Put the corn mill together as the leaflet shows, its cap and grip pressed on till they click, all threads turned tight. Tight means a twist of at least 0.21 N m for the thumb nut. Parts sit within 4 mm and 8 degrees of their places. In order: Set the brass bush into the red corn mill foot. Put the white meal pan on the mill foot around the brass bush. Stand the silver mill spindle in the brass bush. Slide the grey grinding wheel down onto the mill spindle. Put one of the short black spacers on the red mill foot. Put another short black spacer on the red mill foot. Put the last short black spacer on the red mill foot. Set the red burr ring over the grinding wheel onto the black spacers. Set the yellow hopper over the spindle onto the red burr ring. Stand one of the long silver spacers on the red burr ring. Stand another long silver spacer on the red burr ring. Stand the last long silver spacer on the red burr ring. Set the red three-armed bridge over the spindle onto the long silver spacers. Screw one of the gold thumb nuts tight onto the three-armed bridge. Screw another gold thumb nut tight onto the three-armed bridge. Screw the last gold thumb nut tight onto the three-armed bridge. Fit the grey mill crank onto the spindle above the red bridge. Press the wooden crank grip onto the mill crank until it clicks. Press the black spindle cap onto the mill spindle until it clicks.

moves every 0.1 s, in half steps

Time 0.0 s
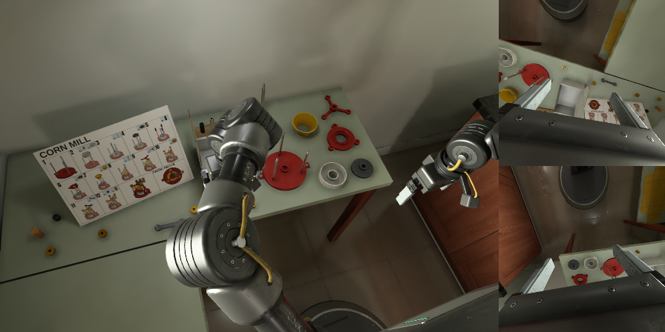C560 R613686341500600500406500465110e674589329 L498691348500600500406500465110e495614285

hold
R501510506498508500500e501510518 L502514500498508500500
R503524518496520501500e500526542 L504536501494522503500
R503540532494536501500e501540561 L507558503489538506500
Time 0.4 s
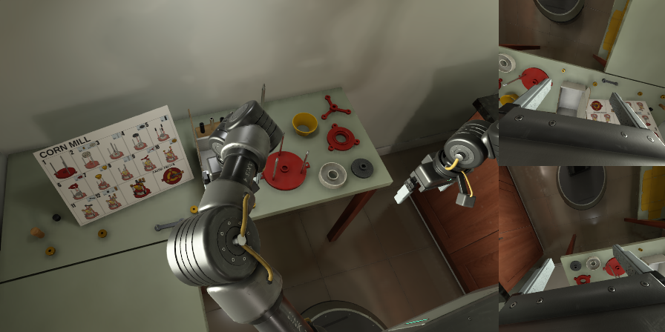C560 R614688342500600499404499473110e674591333 L498695347499600498404498474110e495615286

R503550546492548501500e499542563 L509570509485550506500
R504554556490560501500 L511576508483562509500
R504550564488570504500 L511576508479574511500
R502546568489580506500e525564571 L511574504477582511500e542532564
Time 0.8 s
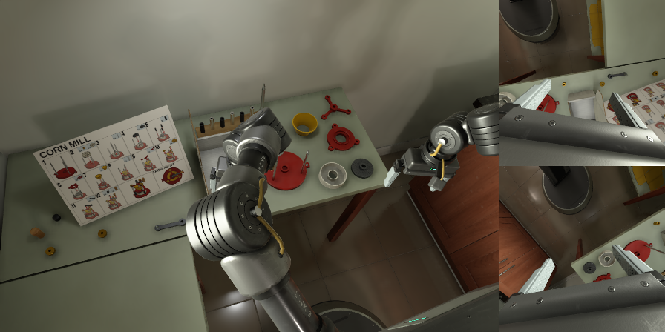C560 R614698353496600492401497514110e675599345 L500710349489599488402492517110e500619296

R503540572489582506500e533570570 L513568508475586512500e544534562
R503540574489584506500e535566561 L514564510478586513500e547530556
R503538576489582508500e533558548 L512560512478586515497e544530550
R501538577489584510500e535554541 L510560513480588517500e537532545
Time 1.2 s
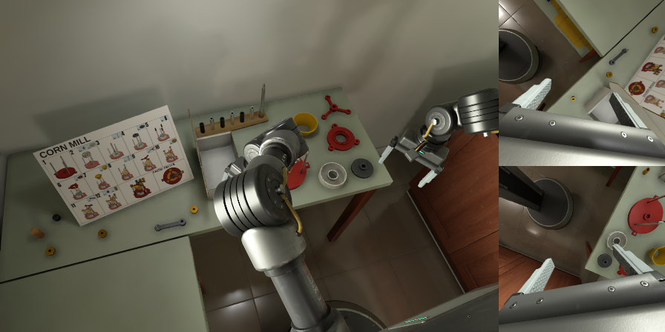C560 R615705366488599489420497559110e681612357 L502721351474595484423490563110e509626308

R501536575491582509500e536556539 L510558515485586518490e532532538
R499536575494582511500e538562539 L513558516489586520500e527528532
R501538577494582511500 L513558518491586522487e516532526
R502540579494584513500 L513556522495588523500e503538522
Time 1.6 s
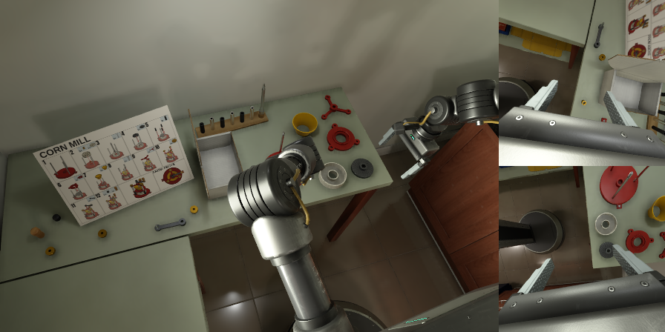C560 R615713383475597494470498595110e688623364 L505734354454589499480491597087e514632314

R502542579496582513500 L513558522497588523486e489550518
R500544569498572510500 L516556524504586524500e484550515
R500548557499558508500 L516558524506586523485e473560510
R500548542499544506500 L518558526509586523500e462568504
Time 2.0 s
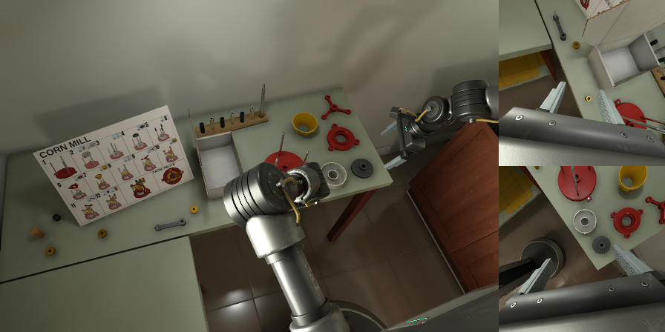C560 R616722395468595505515499599110e692633368 L508745359448581529538491592058e511641317

R500542530499532506500 L520558525511586523486e436592489
R499528518501520504500 L524560525511584523500e415608472
L521560521511576521500e406608455
L519560517511568517493e409588443
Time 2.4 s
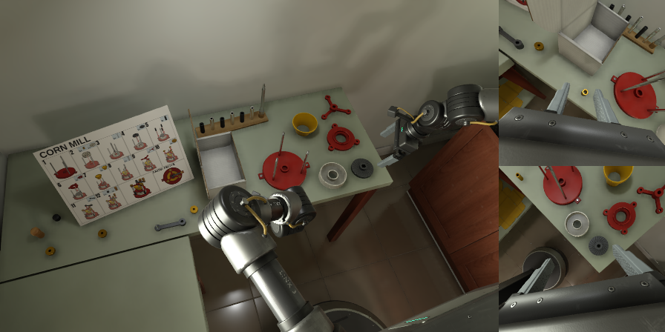C560 R615727399467594509527500596110e692638370 L513756364462571558580494559039e498660314

L516562514510558515500e413582430
L514566510510548513496e421580429
L509558509508536511500e438570440
L505548507507528507500e461552455
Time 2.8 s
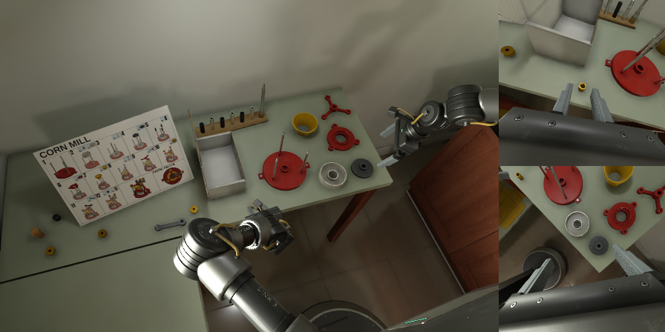C560 R615727399467594509526500596110e692638370 L515768365475566571594500533034e484675302

L505528507505518503500e480528477
R502500500 Le488512488
hold
L500500500
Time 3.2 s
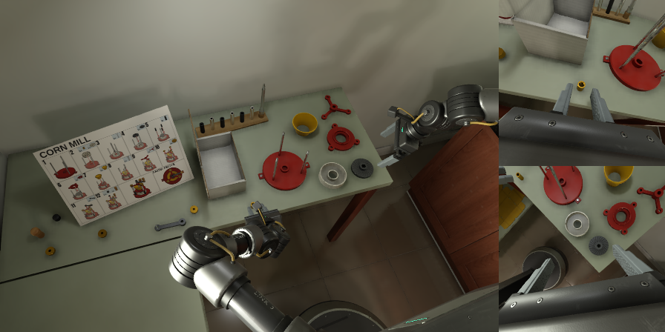C560 R616727399467594509526500596110e692638370 L516771366479564574596500528034e481679299

hold
hold
hold
hold
L500510510e497516496
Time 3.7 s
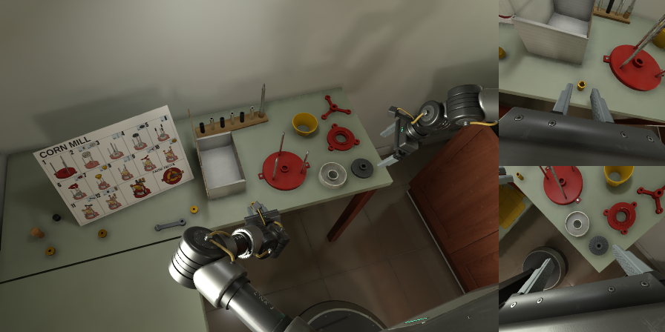C560 R616727399467594509526500596110e692638370 L515771366479564574596500528034e481679299

L495520521e499530494
L492524527500502500500e496538488
L490518530e496538486
L491516524e498536488
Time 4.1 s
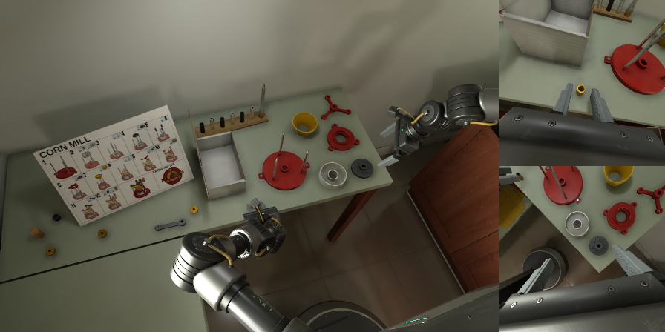C560 R615727399467594509526500596110e692638370 L514775370479564574596500527034e481685297

L494516517e501528494
L497510509e502514498
Le502506500
hold
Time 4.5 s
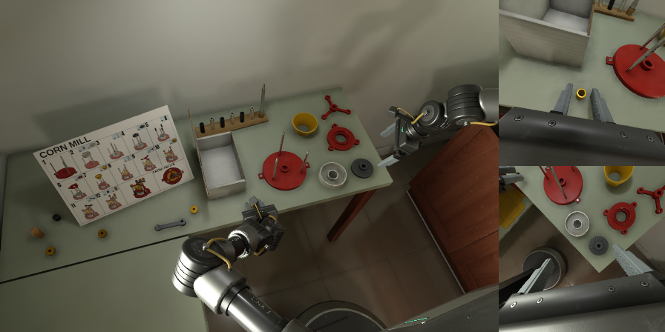C560 R616727399467594509526500596110e692638370 L514777373479564574596500527034e481689296

L500500500500500500474
hold
hold
hold
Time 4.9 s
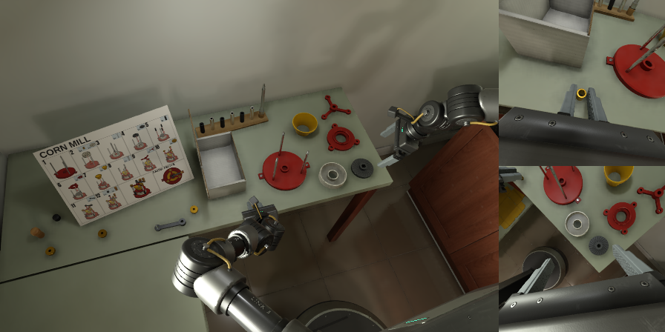C560 R616727399467594509526500596110e692638370 L514777373479564574596500527017e481689296

hold
hold
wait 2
L510478502e495502493
L521458505e493500491
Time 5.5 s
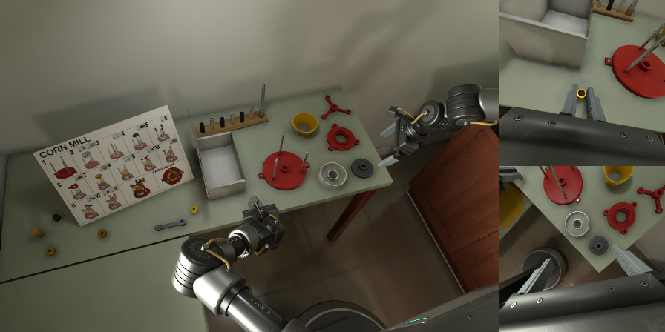C560 R616727399467594509526500596110e692638370 L514776373479564574596500527017e481689296

L538448510e502502502
L553454514e517500522
L573462527e539506545
L583468540e558510560
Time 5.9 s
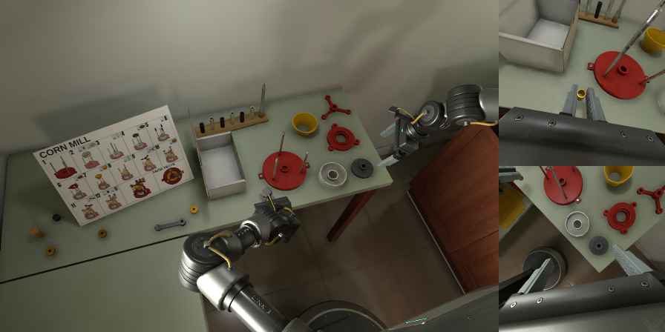C560 R615727398467594509526500596110e692638370 L525767377480564574596500527017e483689299

L587472552e571512568
L582472561
L572472574
L557474582
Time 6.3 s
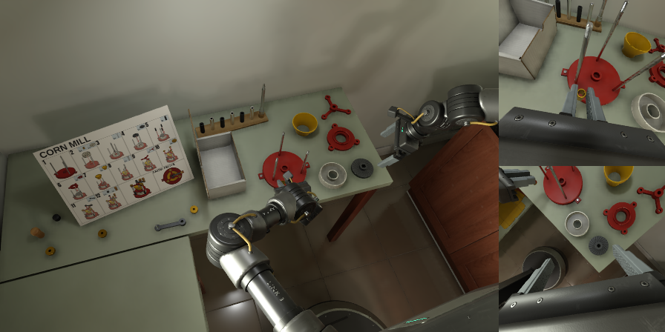C560 R616727399467594509526500596110e692638370 L540761389479564574596500527017e497691311

L537478587
L521486588
L507506576
L501528563
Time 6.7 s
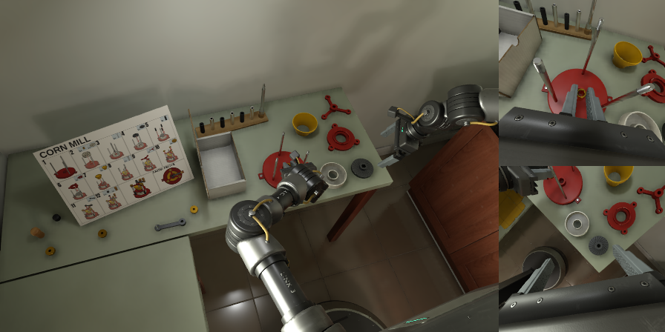C560 R616727399467594509526500596110e692638370 L545761405479565573596500527017e508690319

L496544543
L494544529
L494530513
hold
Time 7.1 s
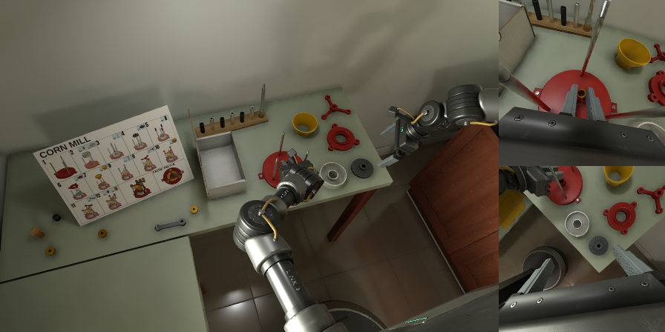C560 R616727399467594509526500596110e692638370 L544767410479564574596500527017e513694321

hold
hold
hold
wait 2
L500510500
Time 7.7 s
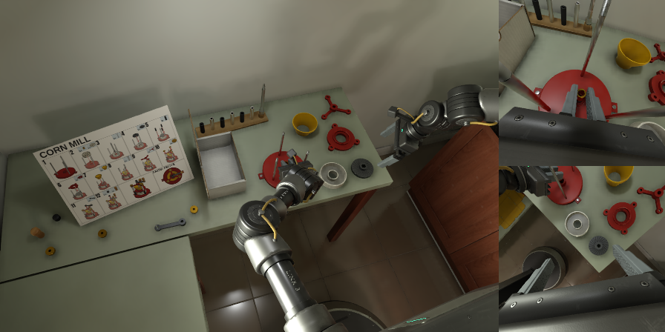C560 R616727399467594509526500596110e692638370 L544768410479564574596500527017e513694321

L500518498
L500520498
L498510498
L498506500
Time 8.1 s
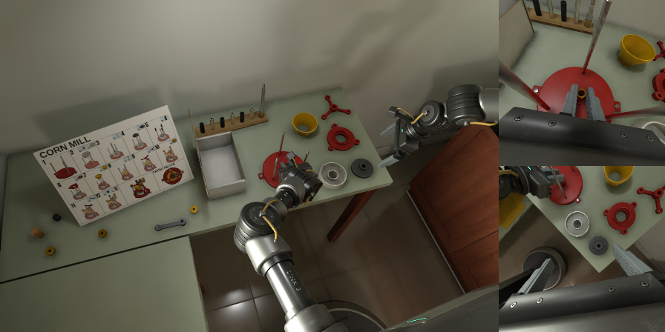C560 R616727399467594509526500596110e692638370 L544771410479564574596500527017e513695320

L500506500
L500512500
L502518500
L500516500
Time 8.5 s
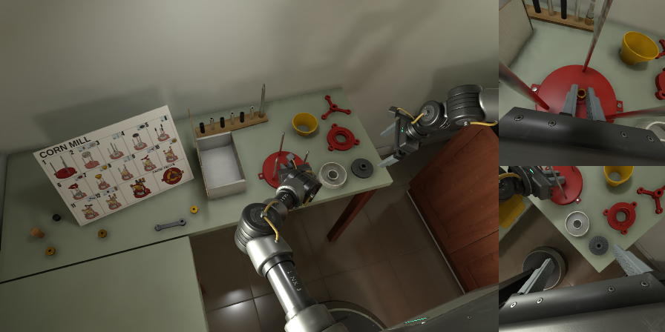C560 R616727399467594509526500596110e692638370 L544773410479564574596500527017e514697320

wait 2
L500500498
hold
L500500500500500500510
L500500500500500500508
